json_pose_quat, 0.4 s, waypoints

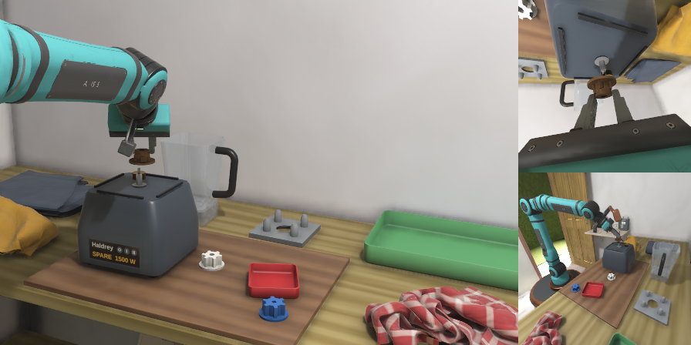R 706 -116 252, 71 10 -70, -13 99 0, 29. Camera -452 -322 539, 96 -3 -28, -2 -100 3
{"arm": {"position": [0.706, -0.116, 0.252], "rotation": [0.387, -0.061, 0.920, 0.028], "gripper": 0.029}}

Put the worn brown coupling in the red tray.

{"arm": {"position": [0.642, -0.255, 0.218], "rotation": [0.385, 0.017, 0.923, -0.006], "gripper": 0.022}}
